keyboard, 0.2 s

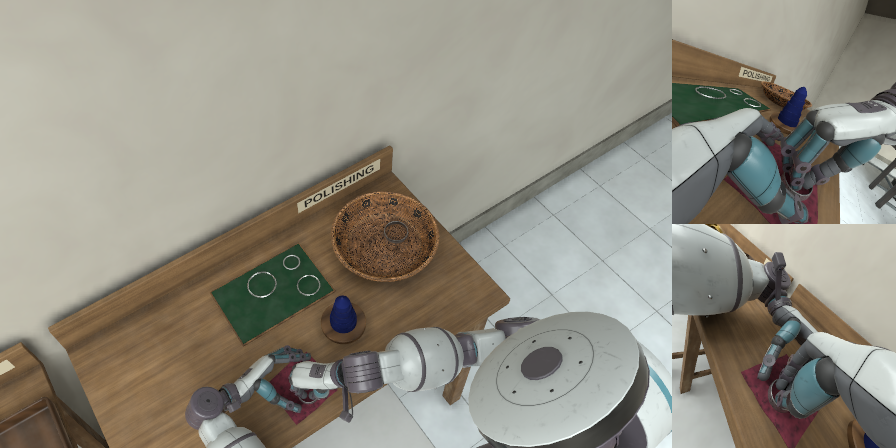R -125 1595 592, -10 99 4, -93 -11 35, 2, tips 21 47 153, 30 69 154, 6 70 154. L -152 1598 619, 84 53 -7, -15 11 -98, 114, tips 24 4 153, 30 -130 154, 6 -131 155. Base. Camera 1619, -3 82 57, 100 4 0

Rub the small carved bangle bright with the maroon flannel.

R> d1 w8 z8 thumb 0 -2 0 index 0 1 0 L> thumb 0 1 0 B 0 0 -0.1
